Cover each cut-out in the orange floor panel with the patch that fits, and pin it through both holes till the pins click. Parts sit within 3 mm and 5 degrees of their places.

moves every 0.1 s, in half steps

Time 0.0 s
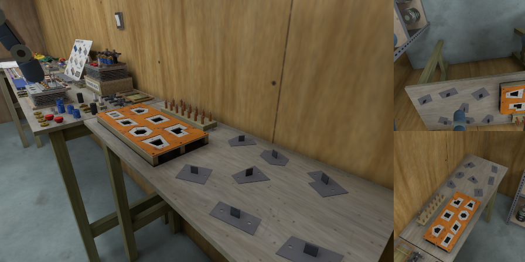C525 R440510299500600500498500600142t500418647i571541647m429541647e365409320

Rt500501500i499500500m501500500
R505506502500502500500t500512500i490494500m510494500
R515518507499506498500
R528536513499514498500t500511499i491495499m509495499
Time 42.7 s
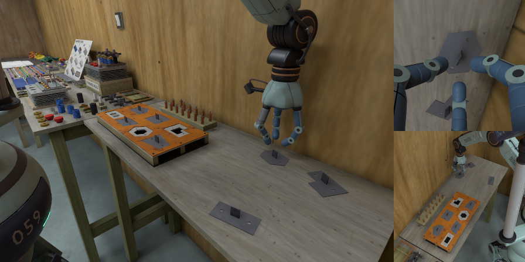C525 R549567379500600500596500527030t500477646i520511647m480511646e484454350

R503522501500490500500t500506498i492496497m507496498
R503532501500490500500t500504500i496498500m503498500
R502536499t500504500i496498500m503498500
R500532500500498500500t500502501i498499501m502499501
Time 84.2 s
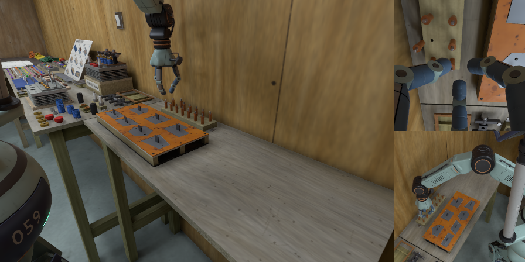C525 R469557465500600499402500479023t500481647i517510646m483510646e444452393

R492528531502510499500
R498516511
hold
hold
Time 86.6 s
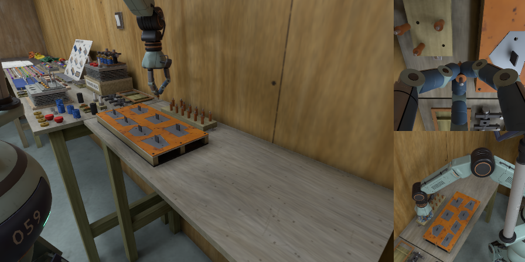C525 R459557465500600500401500483002t500492645i509504646m491505646e440450394

R399480459
R398490457
R398498457
R397506460
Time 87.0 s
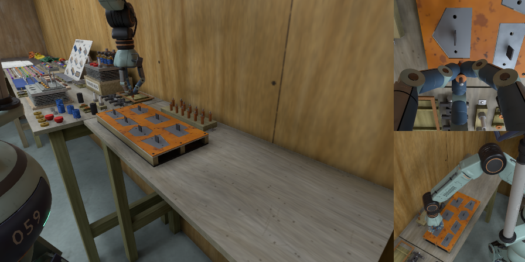C525 R436555456501600501401501483002t500492645i509504646m491505646e430438389

R402516460
R414524464
R442530477
R470530490
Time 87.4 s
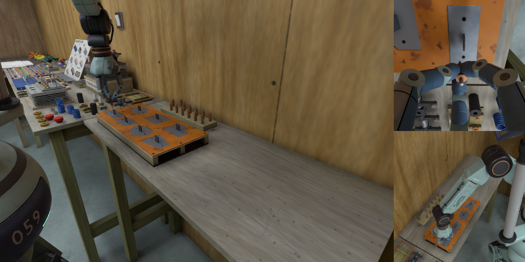C525 R421561450501600500401501483002t500492645i509504646m491505646e422435389

R490520497
Ri465482467m535481466
R500500500501500502500
hold
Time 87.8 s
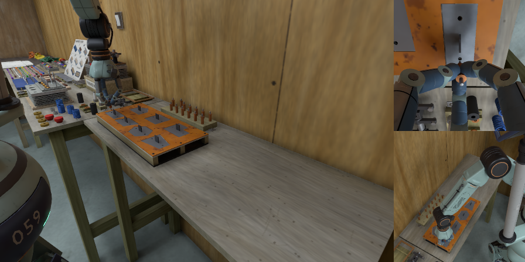C525 R420562450500600500401500483002t500493645i509505646m491505646e422436390

hold
R502502499
R502506499
R502512499
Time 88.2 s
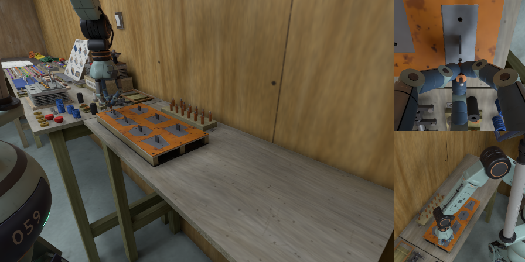C525 R420563450500600500401500483002t500493645i509505646m491505646e422436390

R501516502
R500520500t500526481m536481465
R500520500
R501522497
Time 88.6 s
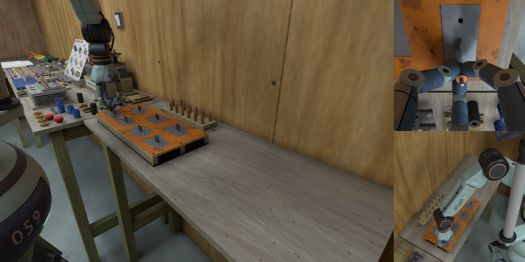C525 R420566450500600501401500483002t500493645i509505645m491505646e423438392

R502524499
R502524499t500526480i466481467m534480466
hold
hold
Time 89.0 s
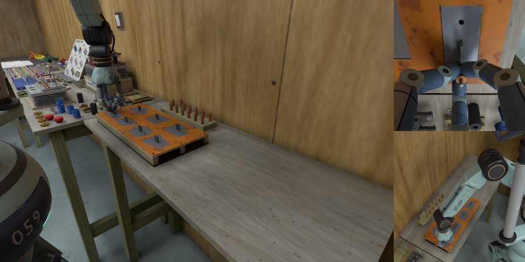C525 R420568450500600501401500483002t500493644i509505645m491505645e423439392

hold
R499504498
R499496498
R500496500
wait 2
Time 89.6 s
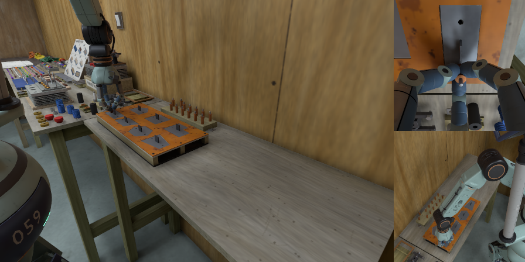C525 R420567450500600500401500483002t500493644i509504645m491505645e423439392

Rt500514491i481489486m520489486
R500500500t500500499i499500500m501500500
R502498499t500498500i502501500m498501500
R501494497t500496500i503502500m497502500
R500484500t500493501i505503500m495503500
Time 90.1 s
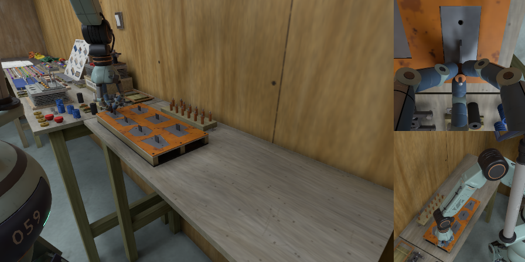C525 R420566450500600500401500483010t500489645i511506645m487507646e423439392

R500468500t500491501i506504501m495503500
R506452500t500494501m495503500
R518444502t500497501m498502501
R545450511m499501500
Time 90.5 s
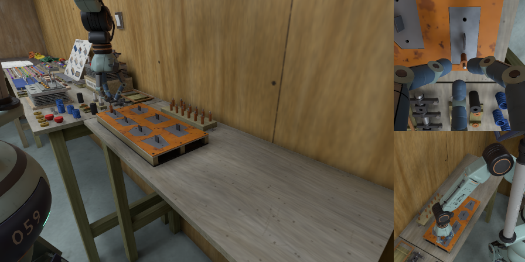C525 R423556450500600501401500483022t500481646i517509646m483510647e423434387

R574464519
R592482523
R596492523t500499500
R598498523
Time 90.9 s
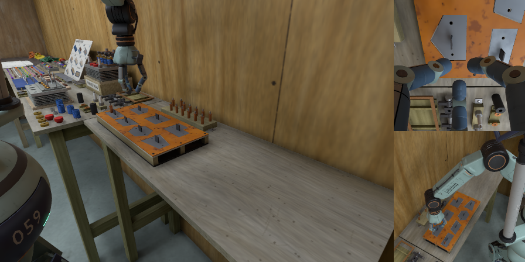C525 R443552455499600500401499483023t500481647i517509646m483510646e431435386

R600504522499500498500
R598510523
R596516523
R589524522
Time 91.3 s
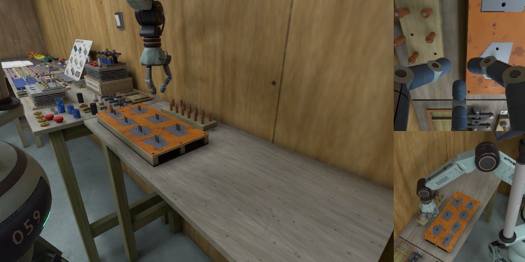C525 R462554459499600500401499483023t500480647i517509646m483510646e441444389

R577530518
R552530513
R528526507
R511516502
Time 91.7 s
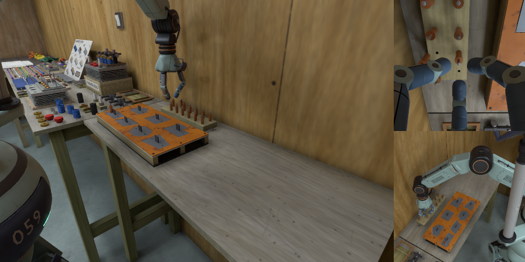C525 R474560462499600500401499483023t500480647i517509646m483510646e447453392

hold
hold
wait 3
R498500501
hold
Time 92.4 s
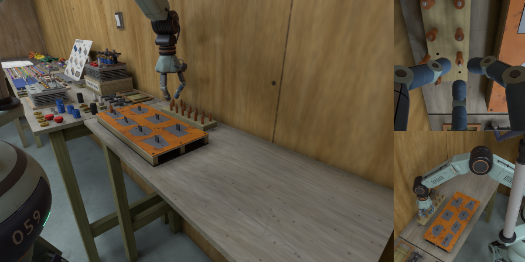C525 R474561462500600500401500483023t500480647i517509646m483510646e447453393

hold
hold
R500510500
R500522500
R500534500
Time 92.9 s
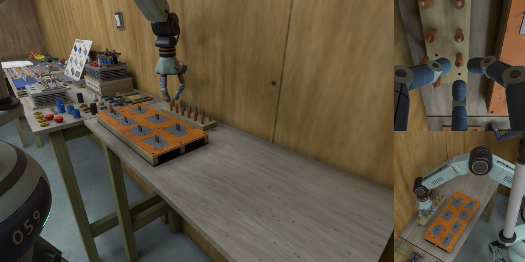C525 R474562462500600500401500483023t500480647i517509646m483510646e447454393

R501538502t500505500i496498500m504498500
R501532502
R500522500t500505500i496498500
Rt500505500i496498500m504498500
